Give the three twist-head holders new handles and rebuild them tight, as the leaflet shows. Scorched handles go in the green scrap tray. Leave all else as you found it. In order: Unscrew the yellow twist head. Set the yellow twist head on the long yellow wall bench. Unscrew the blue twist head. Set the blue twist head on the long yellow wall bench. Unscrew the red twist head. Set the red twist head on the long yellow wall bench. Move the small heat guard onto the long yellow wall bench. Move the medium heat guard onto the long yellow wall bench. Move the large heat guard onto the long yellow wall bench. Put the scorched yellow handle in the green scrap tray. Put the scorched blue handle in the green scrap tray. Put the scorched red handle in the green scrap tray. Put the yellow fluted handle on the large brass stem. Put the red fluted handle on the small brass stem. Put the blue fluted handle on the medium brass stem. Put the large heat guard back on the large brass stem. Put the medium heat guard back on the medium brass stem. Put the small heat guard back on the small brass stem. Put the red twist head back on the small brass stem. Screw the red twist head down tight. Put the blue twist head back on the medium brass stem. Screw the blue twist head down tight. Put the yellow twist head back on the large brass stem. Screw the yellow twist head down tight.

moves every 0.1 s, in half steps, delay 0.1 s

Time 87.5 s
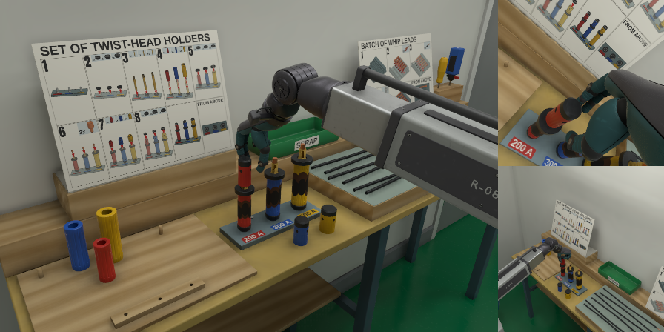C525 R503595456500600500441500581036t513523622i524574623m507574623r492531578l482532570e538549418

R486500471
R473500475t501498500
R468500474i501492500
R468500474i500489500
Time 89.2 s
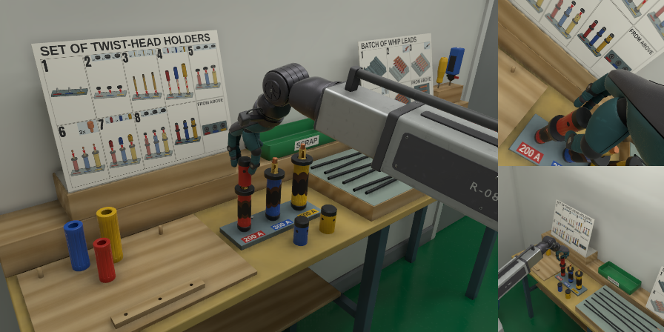C525 R497594455501600500441500581038t515521622i524574623m506574623r492531578l482532570e533549417

Rt500505500i500495500m500496500
Ri500495500m500496500
Rt500504500i500495500m500496500
Rt500504500i500495500m500496500
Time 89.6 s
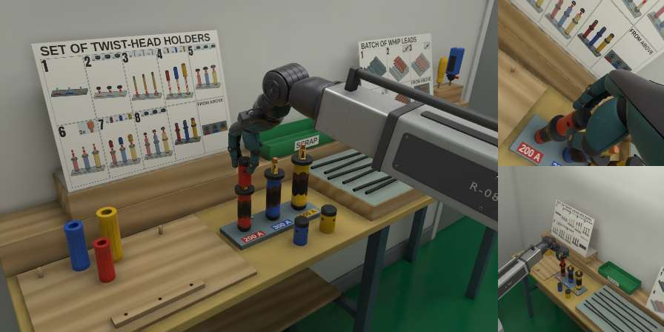C525 R497594455501600500441500581029t515525622i524569623m506570623r492531578l482532570e533549417

Rt500504500i500495500m500496500
Rt500499500i500495499m500501500
Rt500504499i500498500m500499500
Rt501512496i499496499m500495498r500499497l500500498
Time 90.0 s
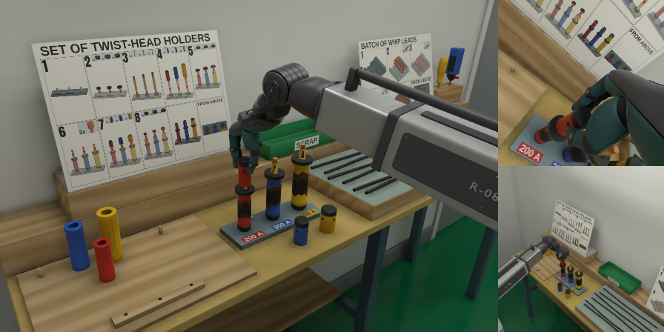C525 R497594455501600500441500581025t515526622i524564623m506568623r492531578l482532570e533549417

Rt502516495i499494499m500493498r500499496l501499496
R500500502500486500500t501512497r500499496
R500500500500460500500t501512496i499492498r500499496l502499496
R500500500498436500500r500499496l502500496
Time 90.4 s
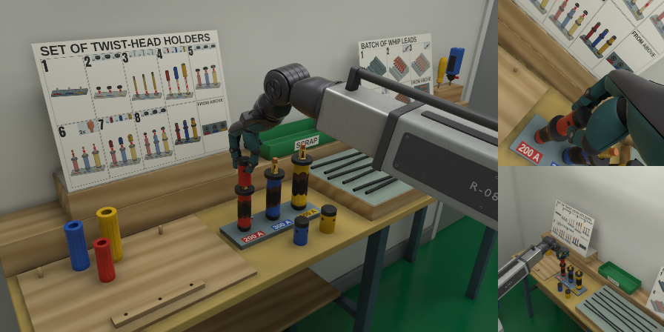C525 R497594455501600500435500576022t515528622i524564623m507567623r492530575l483531566e534549418

R502498502498422500500t502515495m499493497r500499496l501500496
R502498502498416500500t502517495i498492498m499492497r500499496l501499496
R500498502498414502500t502518494i498490498m499491497r500499496l500499496
R500498502498432502500r500499496l500500497
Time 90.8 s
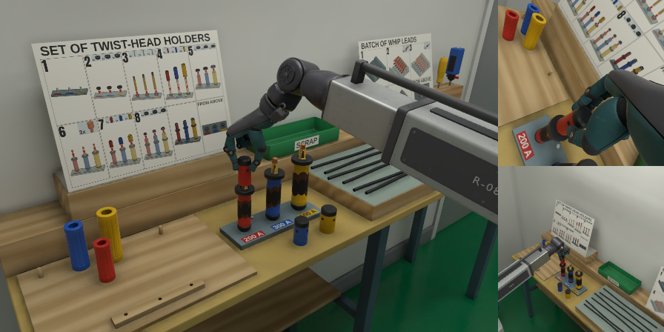C525 R497594455501600500405501530022t515529621i524564623m506567622r492529570l484530561e539548429

R500498502498464502500r500499496
Rr500500496l500501498
Rt501515495i499492498m500493497
Rt501512496i499493498m500494498r500500497
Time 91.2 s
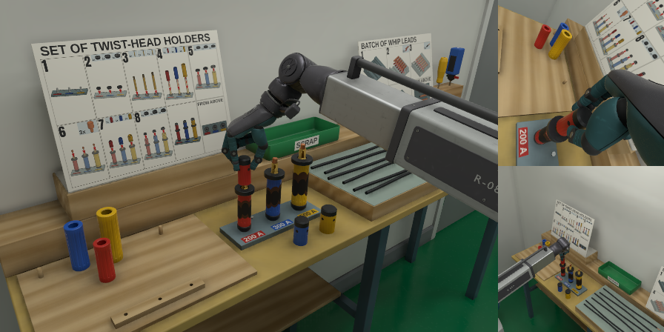C525 R497594455500600500400500507022t515529621i524564623m506567623r492528566l483531557e539548437

R500484500r500500497
R500456500
R504442498500502498500
R509450489t501513496
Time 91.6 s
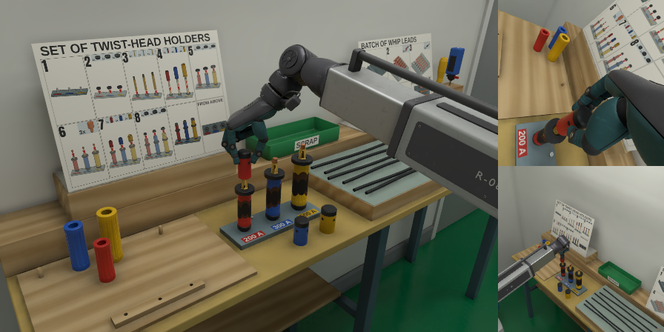C525 R497588455500600500400500507022t515528621i524564623m506567623r492528564l483531556e539545437

R521480473500504500500t501515495i499492498m500492497r499501498
R533514456500506500500t501517494i499491498
R541548444500506500500t502518494i499490498m500491497
R545574438500506500500
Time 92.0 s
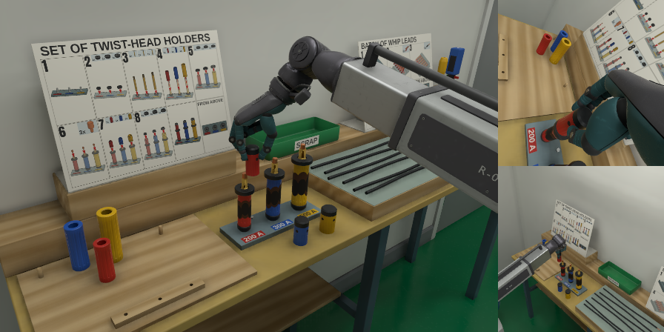C525 R503588446500600500401500511022t515529621i524564623m506567622r492529564l483531556e546544427

R541590442500508500500r500500499
R534596453
R524596469498504500500
R516592480
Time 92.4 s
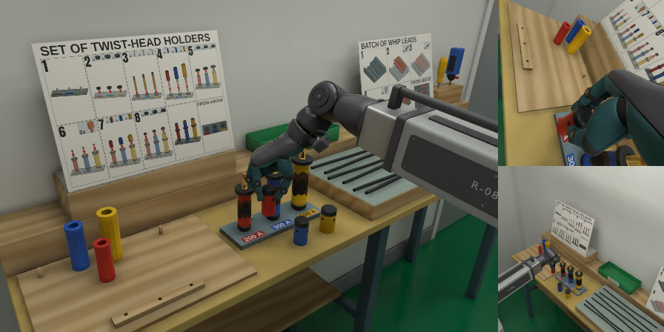C525 R510606436500600501401500515021t515529621i524564623m506567623r492529564l483531556e553556417

R509586489
R505574495
R504558498
R502540500
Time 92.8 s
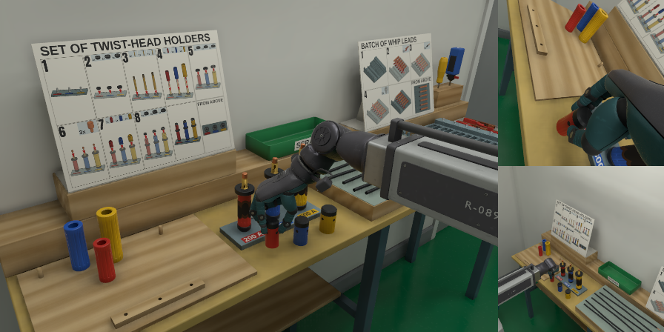C525 R512624434500600500401500516021t515529621i524564623m506567623r492529564l483531556e555573414

R500528502
R498522502t501515495i498492498m500493497
R498516502t501512497i498493499m500494498
R500508500
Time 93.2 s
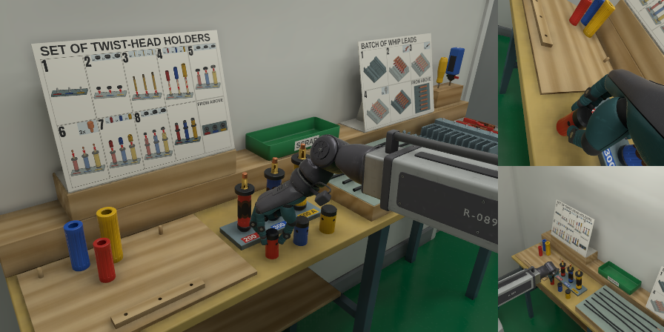C525 R512629434500600500401500516022t515528621i524564623m506566622r492529564l483531556e555577414

Rt501514496i499493498
Rt502516495i499492498m500494498
Rt502518494m500493498
Rt501509497i499496499m500496499
R500502502t500499500i499500500m499500500r500500501l501500500
Ri500501500m500501500r500500501l500500501
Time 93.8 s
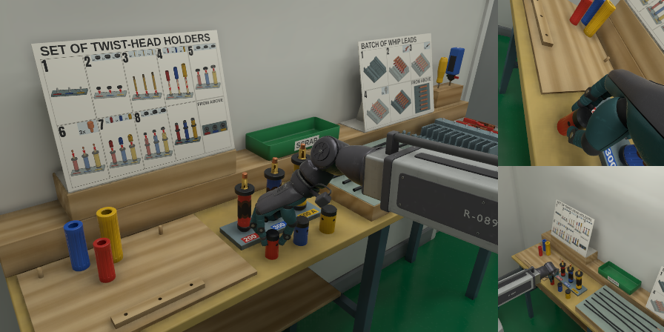C525 R512629434500600500401500516024t515527622i523564623m506567622r492529565l483531556e555577413

Rt500499500r500500499l499500500
Ri500501500m500501500r500500499l499500500
R498500502t500499500i500501500m500501500l501500500
R498482502t500495500i500505500m500505500r500500501l501500501
R500452502t500491500i500511500m500509500r500501506l500500507
R499420504500504500500t500490500i500513500m500511500l500499508
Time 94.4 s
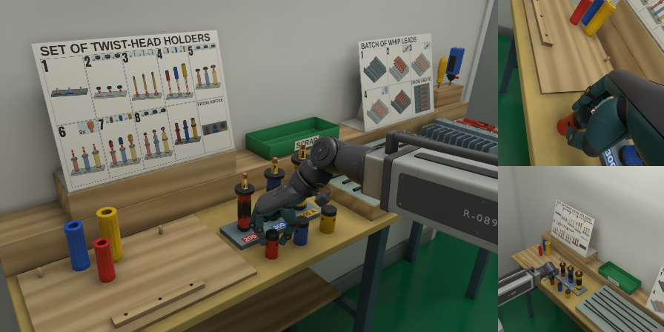C525 R512628434500600500401500516029t514524622i524567623m506569623r492529565l483531556e555576413

R497394506500506500500t500490500i500513500m500512500l500500506
R490382515500516500500t501491500i500510500m500509500r499501507l500500505
R480380531500530500500t501495500r499502507l500500505
R466400549500548498500
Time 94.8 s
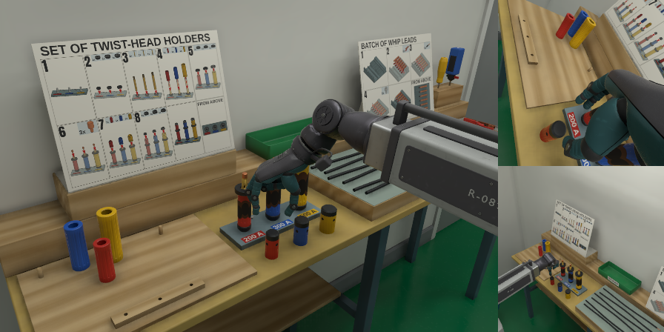C525 R511607435500600500402500521056t515512622i524583623m506583623r492530572l482531564e554560413

R454432566500566500500l500501502
R447474573500574500500l500502503
R448512571500572500500
R461544557502558500500
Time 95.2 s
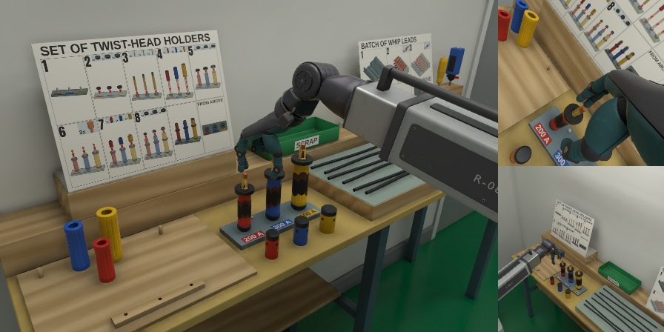C525 R503592447501600499420501560060t515510622i524585623m506585623r491531578l482531568e543547416

R476566535502536502500
R488570516502518502500
R495558507502506500500
R500538502
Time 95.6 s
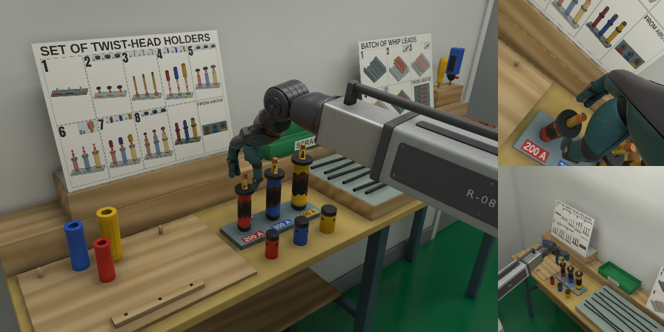C525 R497604455500600499441501581060t515510622i524585623m506585623r491532578l482532570e534557418

hold
R500504502
hold
hold
Rt500503500i500497500m500497500
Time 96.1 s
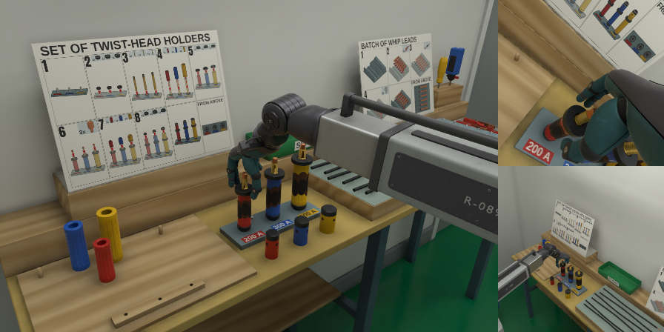C525 R497609455500600500442500581060t515510622i524585623m506585623r491532578l482532570e533561417

Rt500504500i500496500m500495500
Ri500496500
Rt499503500i500496500m500495500
Ri500496500m500495500
Rt500502500i500496500m500495500
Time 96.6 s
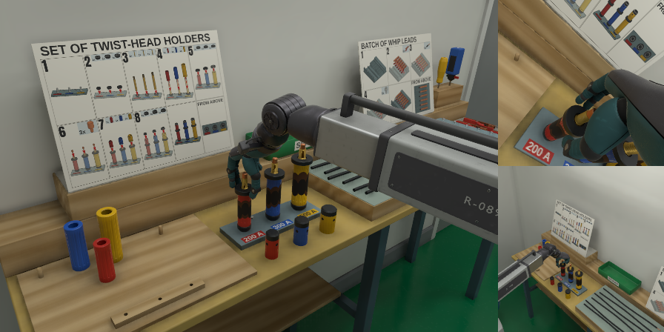C525 R497609455500600500442500581051t515514622i524581623m506580623r491532578l482532570e533561417

Rt500502500i500496500m500496500
Rt500503500i500495500m500496500
Ri500494500m500496500
Rt500503500i500494500m500501500
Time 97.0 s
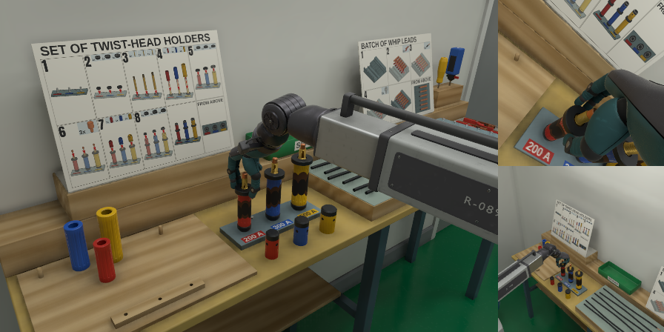C525 R497609455500600500442500581043t515517622i524574623m506574623r491532578l482532570e533561417

Rt500499500i500494500m500501500
Rt501507499i500496499m500496499r500499499
Rt501514497i499493498m500492498r500499496l501499497
Rt501512498i499495499m500494499l502499496
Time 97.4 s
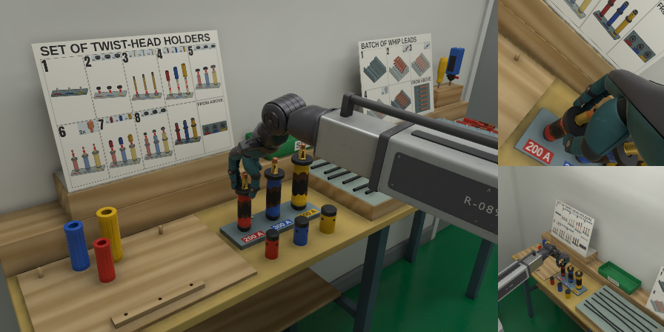C525 R497609455500600500442500581041t515517622i524571623m506574623r491532578l482532570e533561417

R500490500t501512498i499494499m500494499r500499496
R500474502t501513497i499493499r500499496l502500496
R500454502r500499496l501499496
R500434502m500493498r500499496l501499496
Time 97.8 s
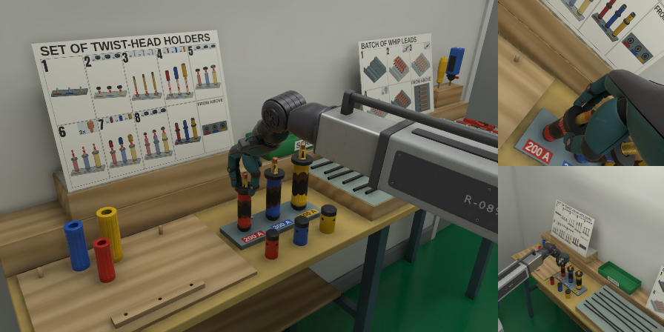C525 R497605455500600500442500581039t515519622i524572623m506573623r492530573l484531564e533556417

R505428493500492500500i499492499r500499496l500499496
R514436482500480500500r500499496
R530462462498458500500t501515497m499492498r500499496l500500498
R545494440498434500500t501517496i499491498r500499496l501501498
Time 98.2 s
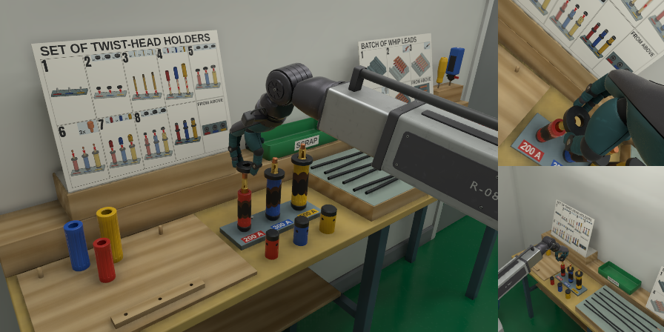C525 R498593453500600500436500577039t515518622i524571623m507573623r492529569l483530560e535547417

R552530429498424500500t501519495i499490498m500491497r500500496
R550562431500426500500t502521495i499488498m500489497r500500496l500501499
R541584444498438500500
R530594462498458500500r500500497
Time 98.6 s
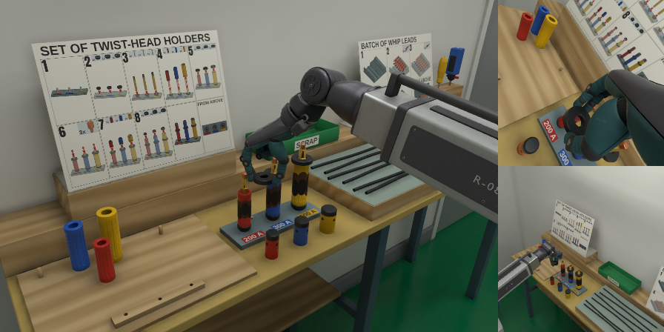C525 R508597439500600501407500537038t515519621i524571623m506572623r492528566l484531557e550551413

R516594480498476500500
R507586491498488500500
R504566498
R502544500
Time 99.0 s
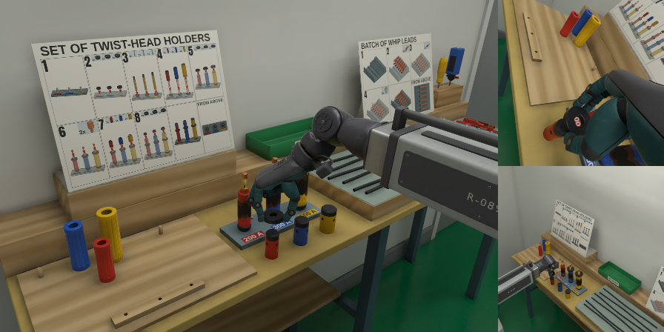C525 R512618434500600500401500516038t515518622i524570623m506572623r492528564l483531556e555569413

R500526502500500498500
R500512502
hold
hold
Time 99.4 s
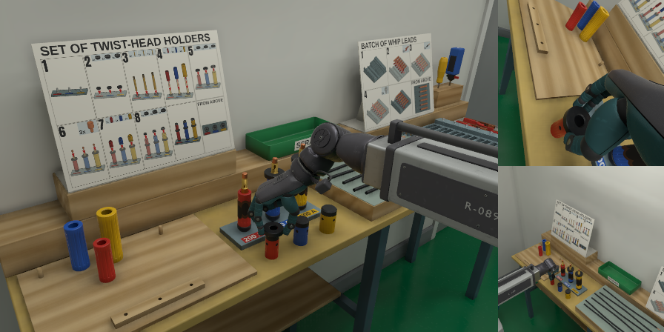C525 R512622434500600500401500516038t515518622i524570623m506572623r492528564l483531556e555572413

R500502502t502516497i498492499m500492498
R500500502t501505499i499497499m500497499r500500499
Rt500499500i501500500m500501500r500500501l500500499
Ri501501500r499500500l500500499
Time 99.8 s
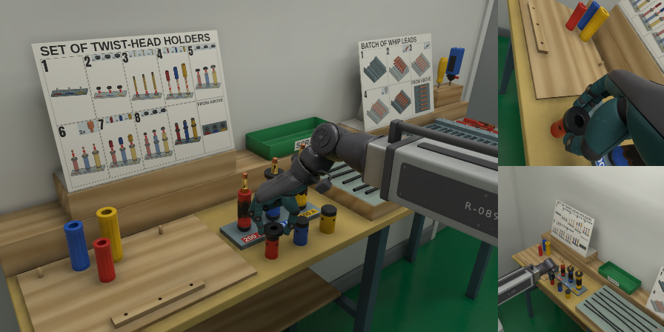C525 R512622434501600500401501516039t515517622i524571623m506572623r492528564l483531556e555572413

Ri500501500m500501500r500500499l500500501
R500498500t500499500m500501500r500500499l500500501
R500486502t500498500i500503500m500503500
R500466502t500494500i500508500m500507500r500500503l500500502
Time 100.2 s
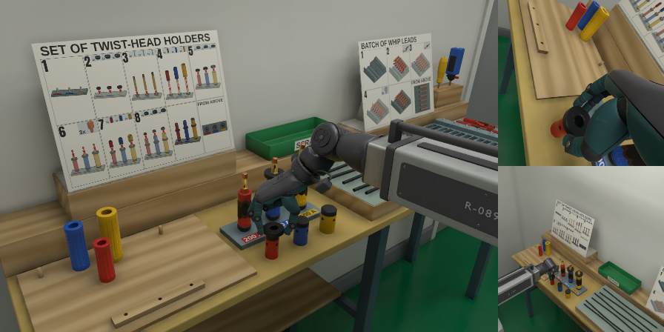C525 R512622434501600500401501516043t515516622i524572623m506574623r492528565l482531556e555571413

R499432508500504500500t500492500i500512500m500510500r500499505l500500508
R500404520500512500500t500492500i499512500m500510500r500502508l500501510
R502396548500530500500t500496500r500501506l500500505
R505402576500548500500t500500501l500500505
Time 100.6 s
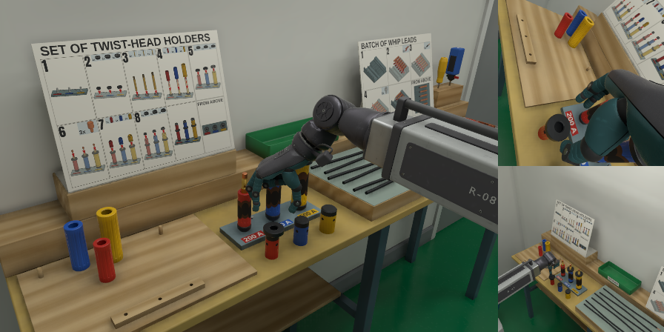C525 R512606436501600500403501522063t515507622i524586623m506585623r492529572l482531564e555561414

R507420602500566502500t500501500r499501503l500500505
R509440618500576502500r499501503
R508474610502570500500
R507506588502556500500r500501502l500501502
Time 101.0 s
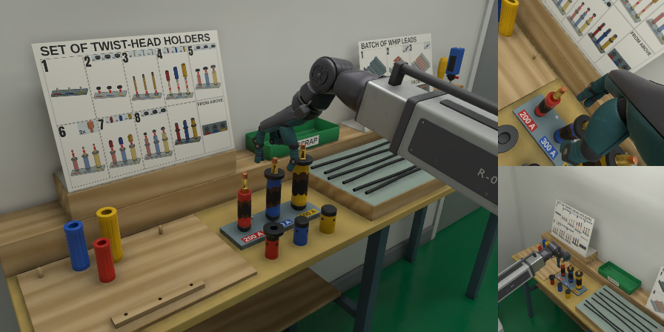C525 R514591457500600499424500565064t515508622i524587623m506587623r491530576l482531569e553547422

R503542556502536500500
R502568532502522500500
R502566514
R501550506
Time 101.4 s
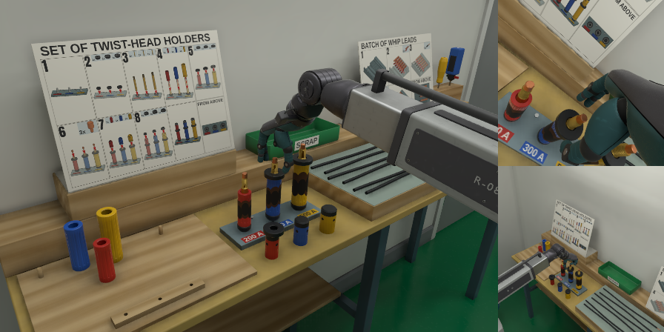C525 R515602468500600499441500581064t515508622i524587623m506587623r491531578l482532570e548555428

R500526502
hold
hold
hold
Rt500503500i500497500m500497500
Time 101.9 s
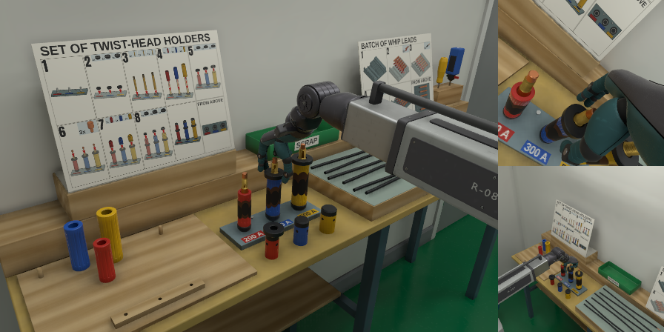C525 R515605468500600500441500581064t515508622i524587623m506587623r491531578l482532570e548558428

Rt500504500i500496500m500495500
Rt500504500i500496500m500495500
Rt500503500i500496500m500495500
Rt500502500i500496500m500495500
Rt500502500m500495500
